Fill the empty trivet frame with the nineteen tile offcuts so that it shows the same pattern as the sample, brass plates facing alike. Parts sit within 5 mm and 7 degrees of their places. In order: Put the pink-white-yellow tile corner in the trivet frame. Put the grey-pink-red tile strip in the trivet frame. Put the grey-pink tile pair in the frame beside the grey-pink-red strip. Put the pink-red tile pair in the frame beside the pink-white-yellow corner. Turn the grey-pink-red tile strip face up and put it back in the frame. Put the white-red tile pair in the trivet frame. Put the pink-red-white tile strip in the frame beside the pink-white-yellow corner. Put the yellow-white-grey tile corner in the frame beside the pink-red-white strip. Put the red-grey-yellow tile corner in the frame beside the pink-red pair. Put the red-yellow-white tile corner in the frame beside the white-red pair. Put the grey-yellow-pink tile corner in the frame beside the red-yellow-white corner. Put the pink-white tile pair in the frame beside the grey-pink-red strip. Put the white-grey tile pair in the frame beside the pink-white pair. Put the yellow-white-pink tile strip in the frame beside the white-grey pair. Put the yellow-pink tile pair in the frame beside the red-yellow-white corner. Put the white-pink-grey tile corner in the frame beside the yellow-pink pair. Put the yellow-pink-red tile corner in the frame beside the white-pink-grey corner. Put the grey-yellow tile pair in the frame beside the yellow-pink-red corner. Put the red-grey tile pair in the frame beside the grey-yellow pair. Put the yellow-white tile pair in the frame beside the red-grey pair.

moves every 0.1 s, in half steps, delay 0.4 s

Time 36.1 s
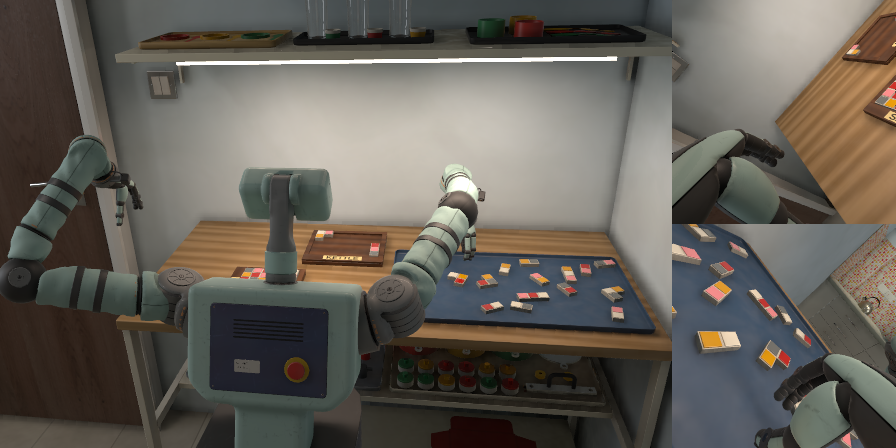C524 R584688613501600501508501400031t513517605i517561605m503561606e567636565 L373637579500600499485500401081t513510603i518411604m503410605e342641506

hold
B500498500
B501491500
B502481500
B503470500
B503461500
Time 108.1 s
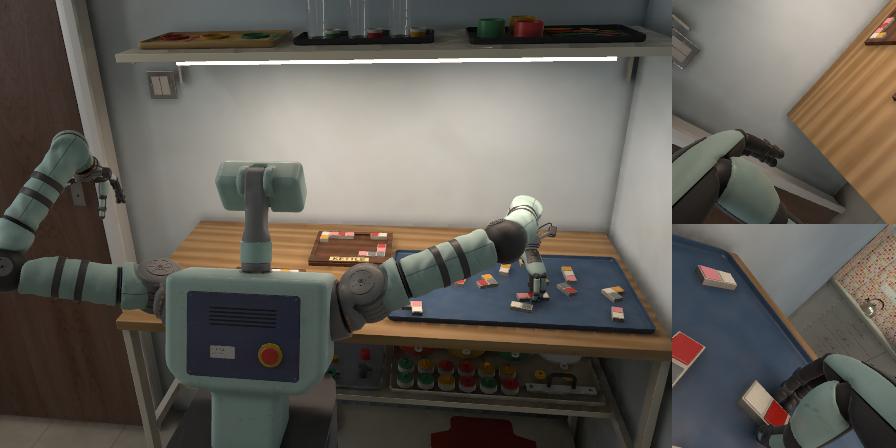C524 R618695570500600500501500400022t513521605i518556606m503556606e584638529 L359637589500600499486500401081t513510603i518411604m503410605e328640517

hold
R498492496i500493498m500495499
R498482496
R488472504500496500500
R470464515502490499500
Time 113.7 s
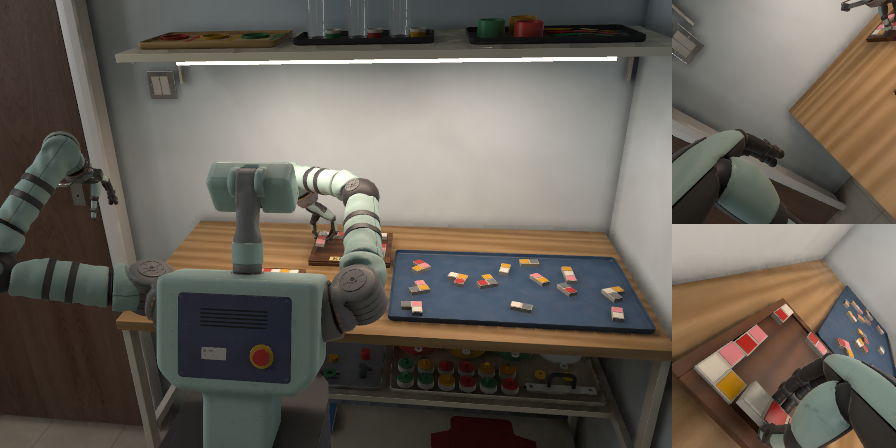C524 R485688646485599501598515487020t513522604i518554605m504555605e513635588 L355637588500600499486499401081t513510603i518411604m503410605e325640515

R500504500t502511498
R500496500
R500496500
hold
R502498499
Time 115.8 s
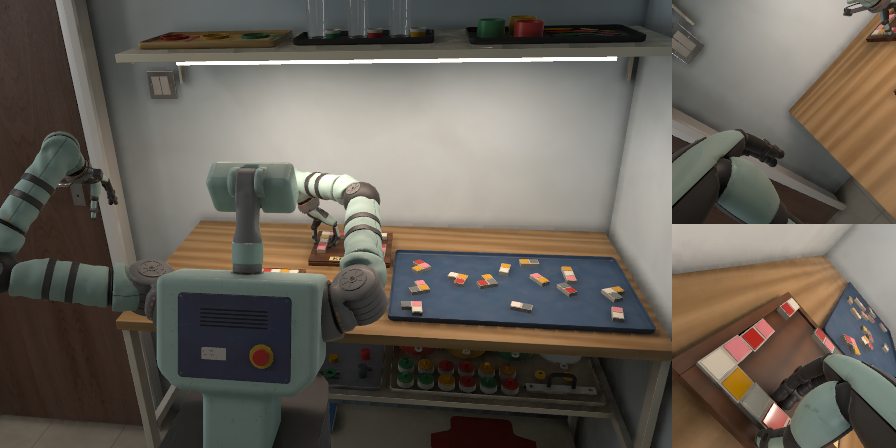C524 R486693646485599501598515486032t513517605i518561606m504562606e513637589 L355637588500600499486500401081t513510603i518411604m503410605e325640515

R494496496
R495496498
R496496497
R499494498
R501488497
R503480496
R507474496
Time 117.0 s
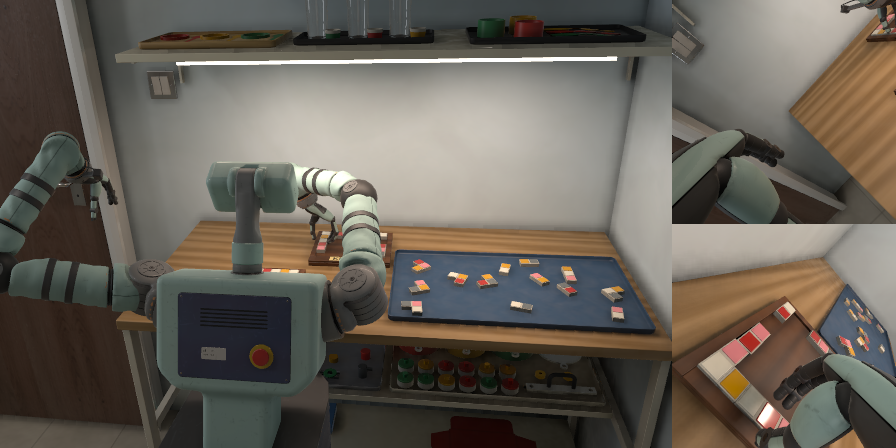C524 R487688646485599501598515487031t513518605i518561606m504562606e513634588 L355637588501600499486500401081t513510603i518411604m503410605e325640515

R632488488501492497500e590496469
R632490486498492496500e585504464
R632492481498494496500e575502463
R630492478501494497500
R628492474501494497500
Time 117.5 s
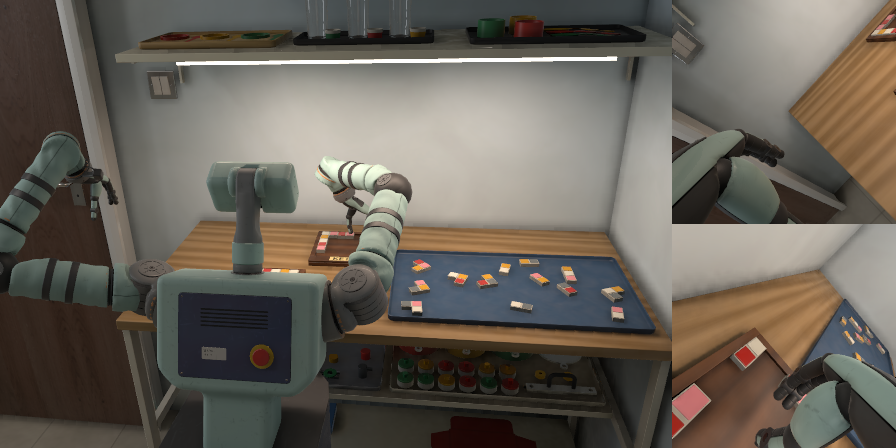C524 R519684644487599500599513493031t513518605i518561606m504562606e537629580 L355637588501600499486500401081t513510603i518411604m503410605e325640515

R629494472500494496500
R630494469500494496500
R627494464501492497500
R625494460501492497500
R624496454500494496500
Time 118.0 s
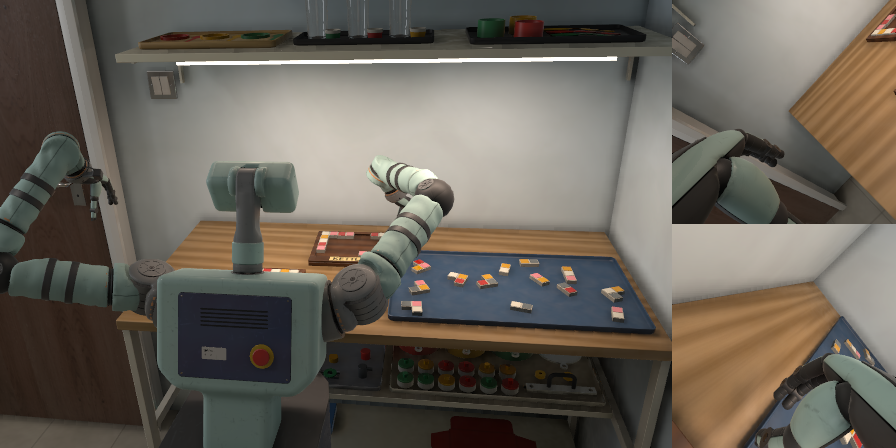C524 R555682638490599499599510499031t513518605i518561606m504562606e557629566 L355637587501600500486500401081t513510603i518411604m503410605e325640515

R623498450500494496500
R619496447503492496500
R616496442503492496500
R616498436500492496500
R614500432500492496500
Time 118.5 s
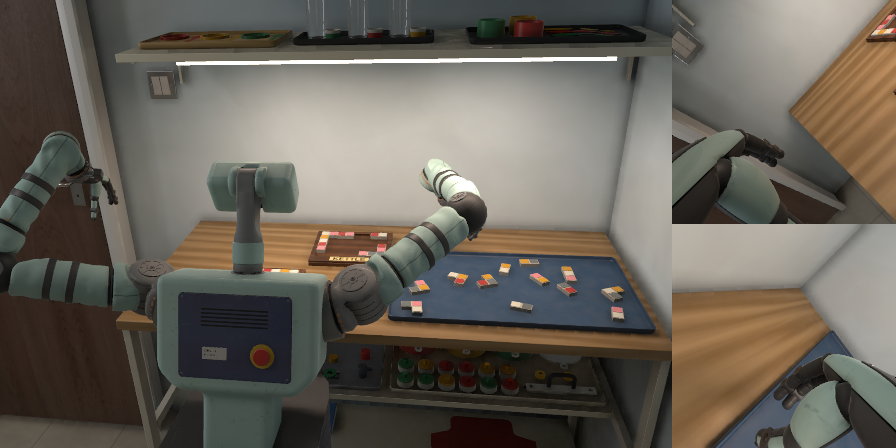C524 R590682626492600498600508506031t513518605i518561606m504562606e571633550 L355637587500600500486500401081t513510603i518411604m503410605e325640515

R610500430500494496500
R607500427501494497500
R604500422503492496500
R599502417502492495500
R597502412500492496500
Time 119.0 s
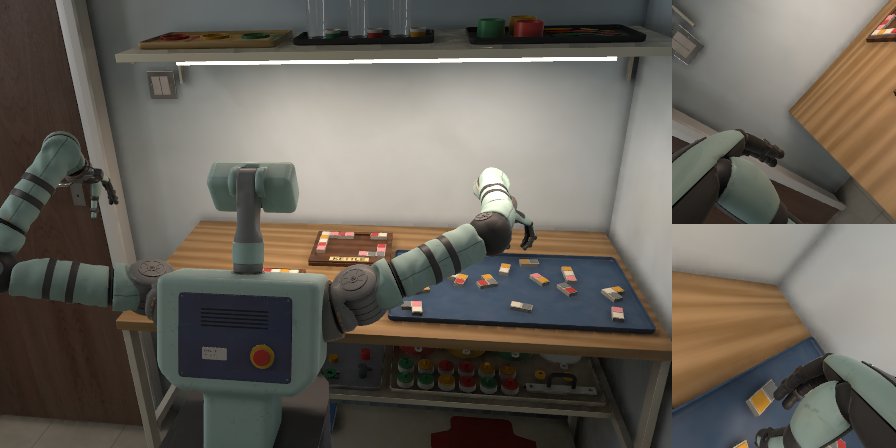C524 R623682608495600498599505513031t513518605i518561606m504562606e579638533 L355637587500600500486500401081t513510603i518411604m503410605e325640515

R595504408501494497500
R590508406503494496500
R583510407502492495500
R565514421500494496500
R544516445
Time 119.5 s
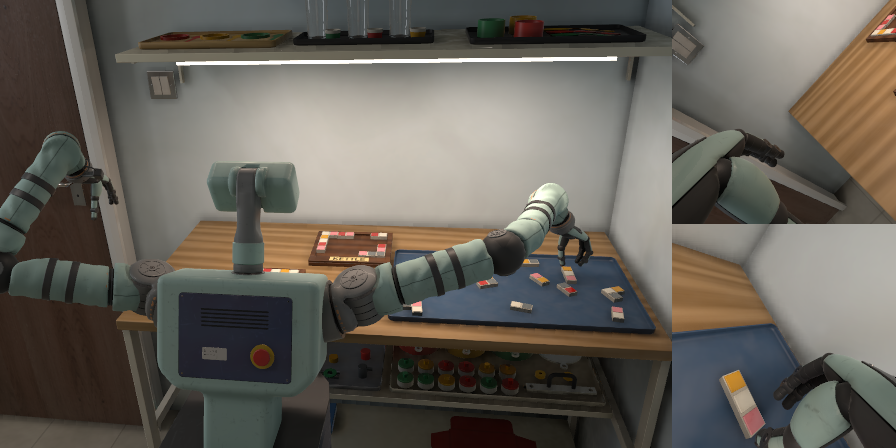C524 R651684584497600499598503521031t513518605i518561606m504562606e582642521 L355637587500600500486500401081t513510603i518411604m503410605e325640515

R523508471499498498500
R504500491
hold
hold
hold
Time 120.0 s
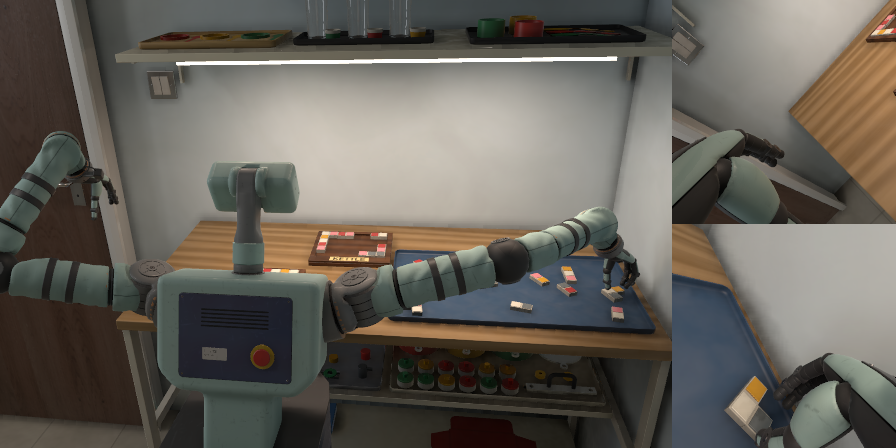C524 R667688566500600499597500525031t513518605i518561606m504562606e583644519 L355637587500600500486500401081t513510603i518411604m503410605e325640515

hold
hold
R496494500
hold
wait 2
R495514498503500501500
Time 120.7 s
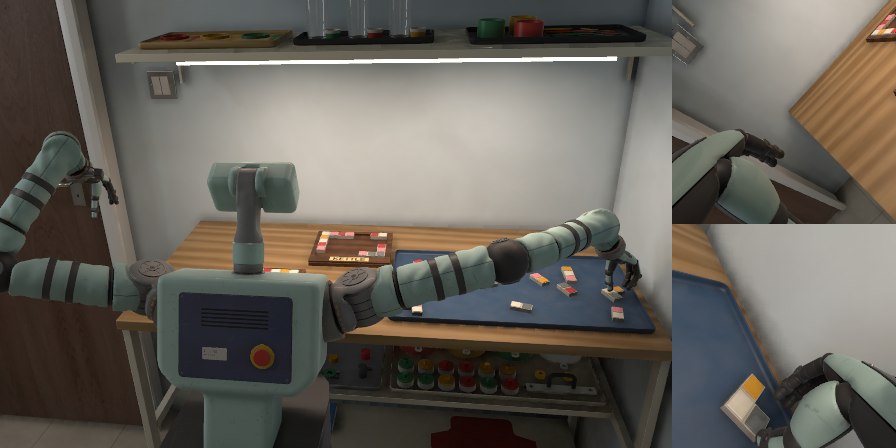C524 R667688566500600499597500525031t513518605i518561606m504562606e583644518 L355637588500600499486500401081t513510603i518411604m503410605e325640515

R495532498
R498530496
R499518498
R499506498
hold
hold
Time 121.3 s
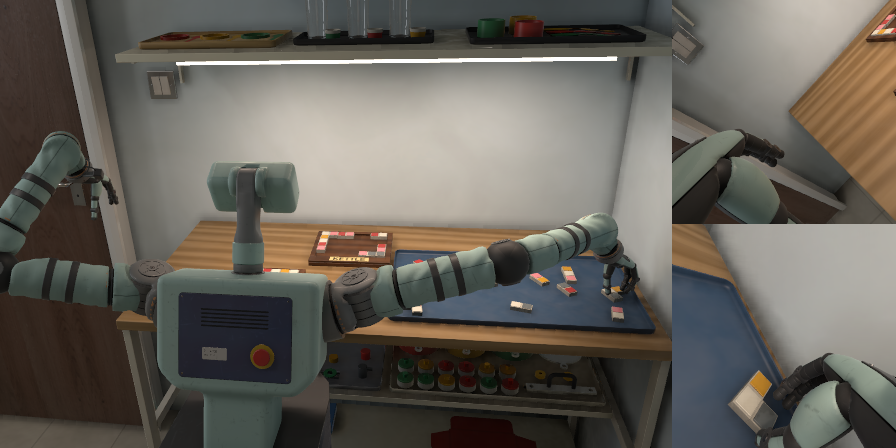C524 R666693566500600500597500526031t513518605i518561606m504562606e583644518 L355637587500600499486500401081t513510603i518411604m503410605e325640515

Rt500504500i500496500m500496500
Rt500507500i500494500m500494500
Ri500494500
Rt500506500i500494500m500494500
Rt500504499i499497499m500499499
Rt501508497i499495498m500498498
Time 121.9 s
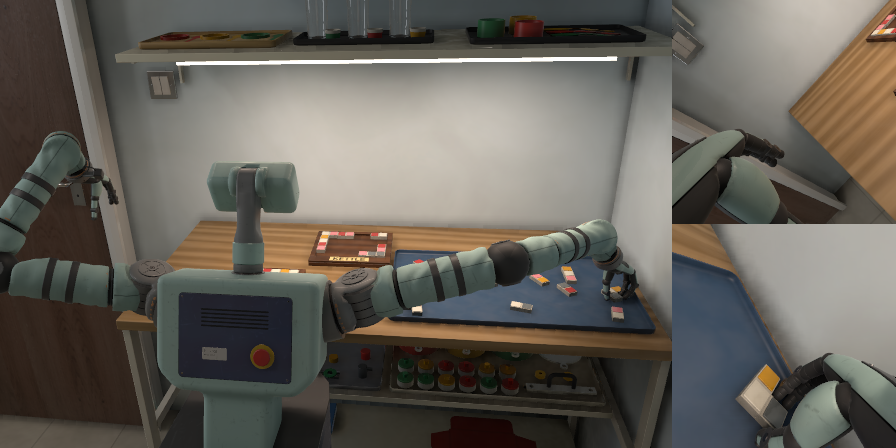C524 R666695566500600500597500525027t513520605i518559606m504560606e583645518 L355637587500600500486500401081t513510603i518411604m503410605e325640515

Rt501510497i499495498
R497488499
R494478501t501511497i500493498m500496499
R480470514500502500500
R461464533501504502500
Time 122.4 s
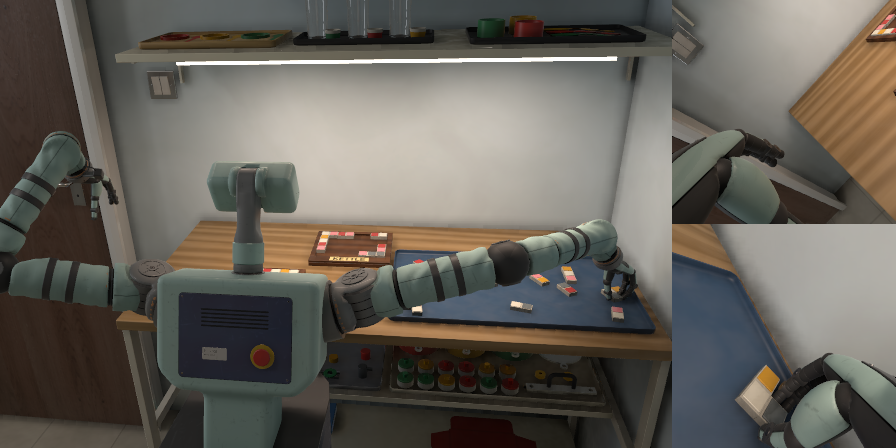C524 R666695566500600500597500526020t513523605i517556605m504556605e583645518 L355637587500600499486500401081t513510603i518411604m503410605e325640515

R435466553499504503500
R414470570500506504500
R404476577500508504500
R400480577498508505500
R398484573499506507500
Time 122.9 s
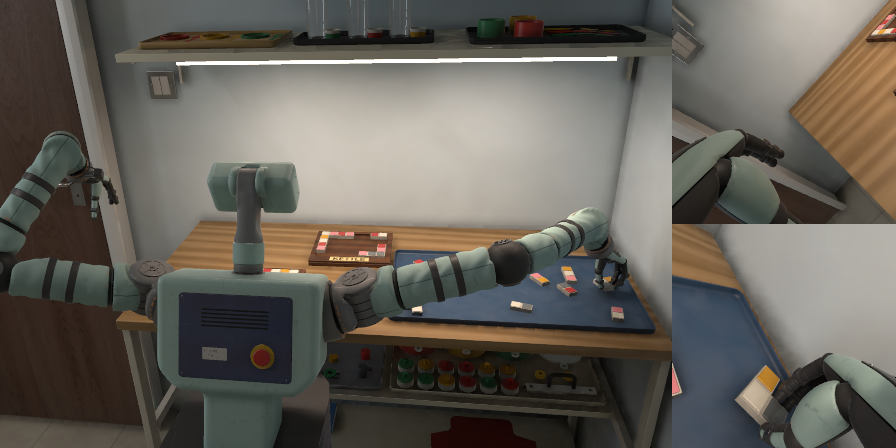C524 R658688574499600500597501523020t513524604i518556605m504556605e583643516 L355637587500600500486500401081t513510603i518411604m503410605e325640515

R397488571499506507500
R393490569498506505500
R393490567498508505500
R391490563499508507500e486484556
R390492561499506507500
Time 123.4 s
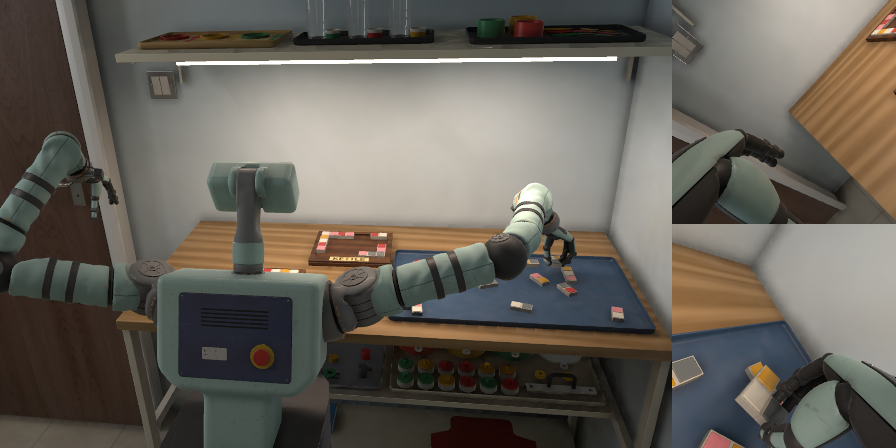C524 R631684595494600500598506516020t513524604i518556605m504556605e582641522 L355637588500600499486499401081t513510603i518411604m503410605e325640515

R390492557501506506500
R389494555501506506500
R388494553499508507500
R386494550498508505500
R385494548500506504500
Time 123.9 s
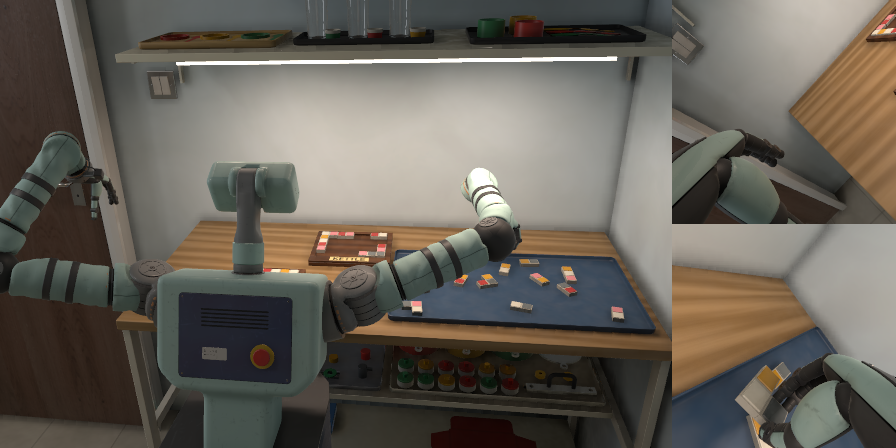C524 R601683614489599500599511509020t513524604i518556605m504556605e579638536 L355637588500600499486500401081t513510603i518411604m503410605e325640515

R384496544501506506500
R385496542501506506500t500510497i500492498
R384496540501506506500
R383498538501506506500
R383498534500508504500
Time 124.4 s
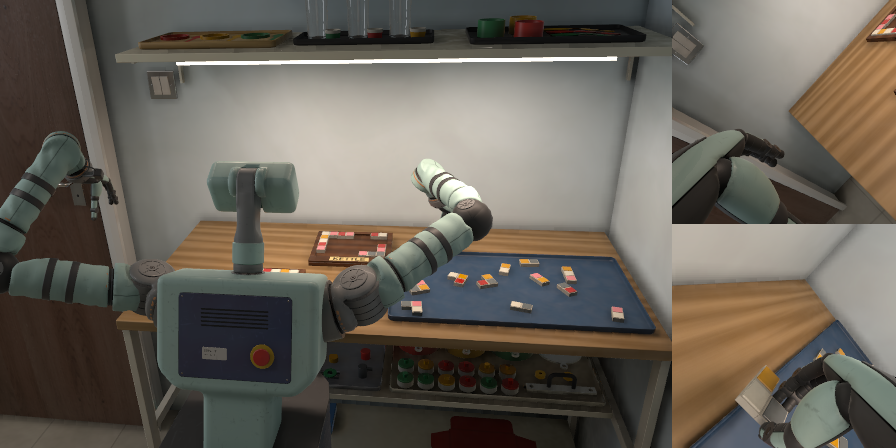C524 R569682629485599500599515502020t513524604i518556605m504556605e570635555 L355637588500600499486500401081t513510603i518411604m503410605e325640515

R382498532500508504500
R381500530501506506500
R380502528501506506500
R381502526501506506500
R381504521501506506500
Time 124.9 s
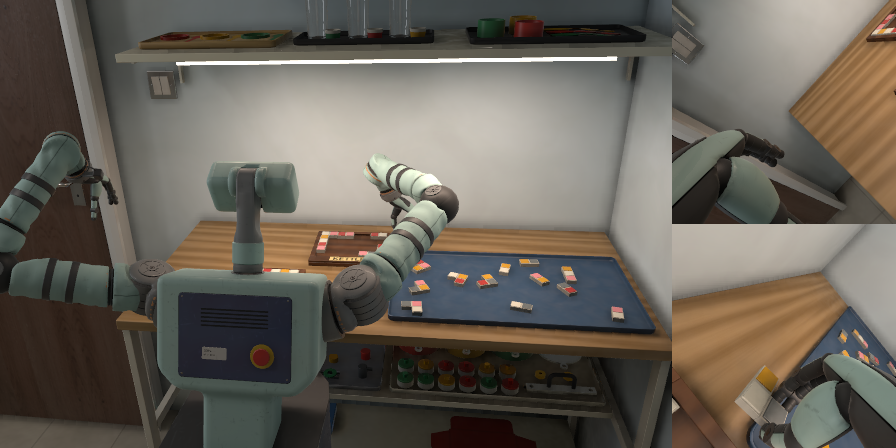C524 R536682640481598501598519495020t512523604i518555605m504556605e553633573 L355637588500600499486500401081t513510603i518411604m503410605e325640515

R385506519502506504500
R405510516502504504500
R433510509502504504500
R468506503
hold
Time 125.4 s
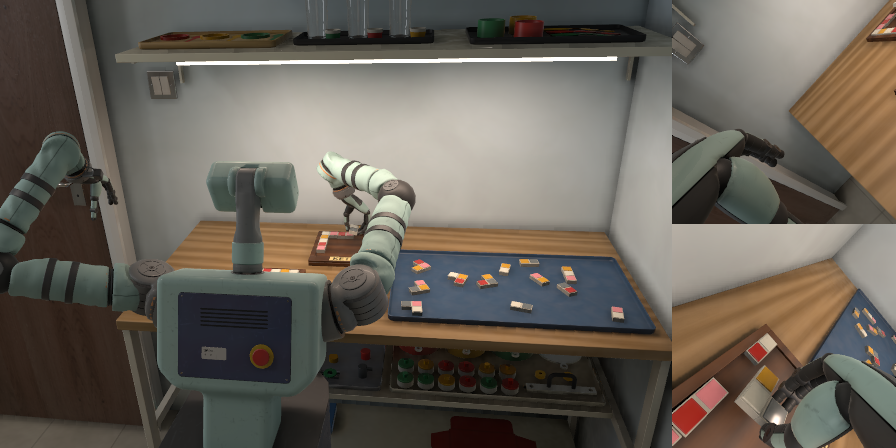C524 R502684649476597503597524489020t512523604i518555605m504556605e528635586 L355637588500600499486500401081t513510603i518411604m503410605e325640515

hold
R503496496
hold
hold
R504498496
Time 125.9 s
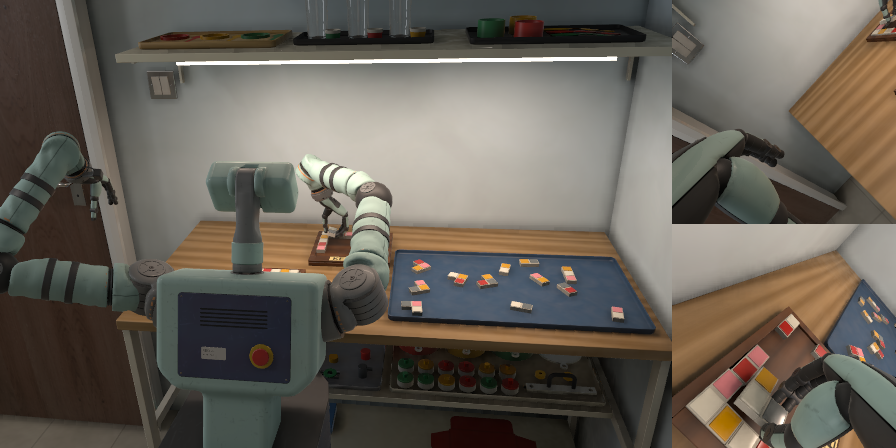C524 R492686650475597504596525488020t512523604i518555605m504556605e521637588 L355637588500600499486500401081t513510603i518411604m503410605e325640515

hold
hold
Rt502510497i499493498
hold
R503496496
